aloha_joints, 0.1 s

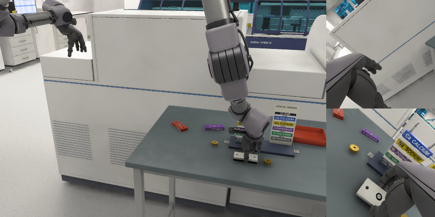R joints -21 18 70 46 -15 -31, 249 -407 21, 0 0 -100, 100 4 0, 39, tips 15 19 124, 23 73 126, 5 73 125, -13 72 122, -32 67 109. L joints -21 44 126 25 -62 28, 397 395 359, 0 0 -100, -100 0 0, 96, tips 15 12 123, 26 -105 124, 5 -106 125, -16 -106 122, -40 -102 103. Torso joints 788. Base. Camera -784 -376 628, 89 26 -38, 28 -96 -1
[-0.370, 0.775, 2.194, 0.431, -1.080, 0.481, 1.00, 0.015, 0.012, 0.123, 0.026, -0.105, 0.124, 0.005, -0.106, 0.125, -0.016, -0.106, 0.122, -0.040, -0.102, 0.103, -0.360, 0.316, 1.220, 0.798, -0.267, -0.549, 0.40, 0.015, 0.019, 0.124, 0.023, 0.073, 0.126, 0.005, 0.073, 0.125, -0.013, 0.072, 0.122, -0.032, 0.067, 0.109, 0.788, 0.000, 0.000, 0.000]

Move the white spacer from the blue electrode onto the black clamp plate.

[-0.370, 0.774, 2.194, 0.431, -1.080, 0.481, 1.00, 0.015, 0.012, 0.123, 0.026, -0.105, 0.124, 0.005, -0.106, 0.125, -0.016, -0.106, 0.122, -0.040, -0.102, 0.103, -0.359, 0.317, 1.217, 0.806, -0.266, -0.555, 0.25, 0.015, 0.026, 0.123, 0.023, 0.069, 0.125, 0.005, 0.071, 0.124, -0.013, 0.071, 0.122, -0.032, 0.066, 0.109, 0.788, 0.000, 0.000, 0.000]
